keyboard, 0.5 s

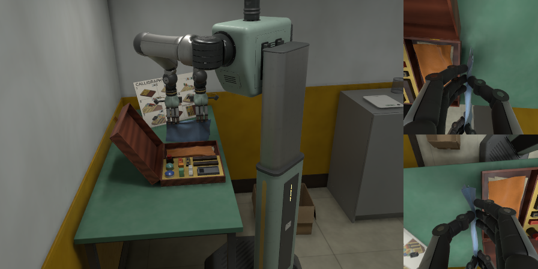R -28 704 1711, 0 100 0, 7 0 -100, 0, tips 0 -1 141, 23 15 147, 0 14 148, -23 15 147. L -180 706 1699, 1 100 0, -6 0 100, 0, tips 0 3 143, 23 -14 147, 0 -12 150, -23 -14 147. Base. Camera 858, -2 42 91, 100 4 0

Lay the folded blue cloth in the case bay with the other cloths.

R> d5 f32 s11 L> d3 f32 s12
